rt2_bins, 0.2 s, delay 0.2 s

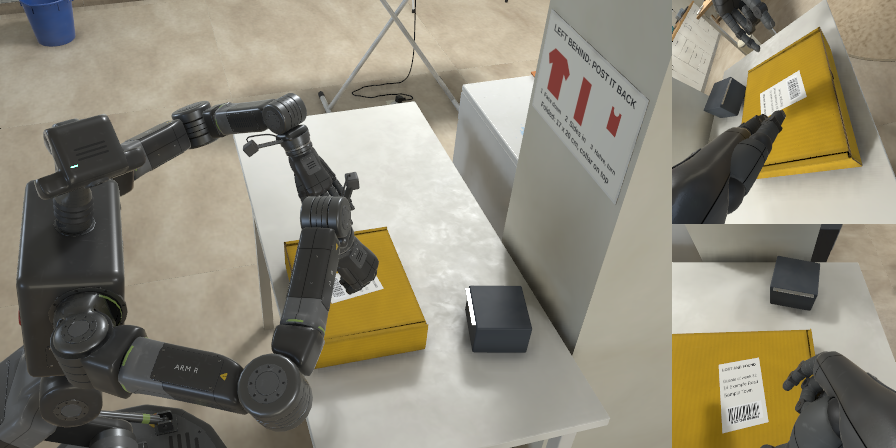R 526 -88 176, -20 51 -84, 79 -42 -45, 43, tips 15 7 124, 15 86 126, 6 43 74, -10 41 66, -21 39 60. L 514 162 132, 2 16 -99, -41 90 13, 30, tips 56 -104 75, 27 -144 97, 4 -154 102, -18 -145 98, -40 -123 86. Base. Camera 256 -1066 1187, 19 73 -66, 97 -25 0

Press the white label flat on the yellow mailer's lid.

0 132 135 123 113 116 152 140 128 128 128 128 128 128 128 128 128 128 128 128 128 128 128 126 133 128 127 131 131 176 128 128 128 128 128 128 128 128 128 128 128 128 128 128 128 128 128 128
